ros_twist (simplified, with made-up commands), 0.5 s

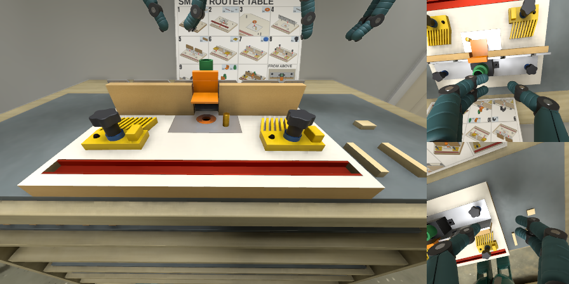R 510 -211 179, 0 0 -100, -25 -97 0, 60, tips 0 -39 145, 12 38 146, -12 38 147. L 516 64 192, -1 -2 -100, 14 99 -2, 32, tips 0 25 145, 12 -24 146, -12 -24 146. Base. Head 0 38. Camera 189 0 177, 79 0 -62, 0 -100 0

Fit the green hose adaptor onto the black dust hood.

right_twist: {linear: {x: 0.000, y: 0.000, z: 0.000}, angular: {x: 0.00, y: 0.00, z: 0.00}}
right_gripper: {position: 0.060}
right_thumb: {thumb_x: 0.000, thumb_y: 0.000, thumb_z: 0.000}
right_index: {index_x: 0.000, index_y: 0.000, index_z: 0.000}
right_middle: {middle_x: 0.000, middle_y: 0.000, middle_z: 0.000}
left_twist: {linear: {x: 0.002, y: 0.140, z: -0.020}, angular: {x: 0.04, y: -0.02, z: 0.14}}
left_gripper: {position: 0.060}
left_thumb: {thumb_x: 0.000, thumb_y: 0.014, thumb_z: 0.000}
left_index: {index_x: 0.000, index_y: -0.014, index_z: 0.000}
left_middle: {middle_x: 0.000, middle_y: -0.014, middle_z: -0.001}
cmd_vel: {linear: {x: 0.000, y: 0.000}, angular: {z: 0.000}}
head: {pan: 0.00, tilt: 0.00}
